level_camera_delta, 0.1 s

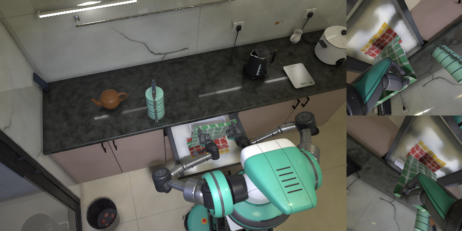R 352 1476 840, -25 -5 97, -1 100 5, 0, tips 15 41 126, 25 47 125, 6 50 126, -10 43 56, -22 42 51. L 152 1493 802, -25 -6 97, 2 -100 -5, 0, tips 19 -41 125, 21 -53 126, 6 -46 125, -10 -43 56, -22 -42 51. Base. Camera 2518, -1 85 52, 100 1 0

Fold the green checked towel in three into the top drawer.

R503499489501501500500t504533485i493488495m499487491r500500500l501499500 L501500502500500500500t500470486i499516494m498513491r500500500l500500500 B500500500
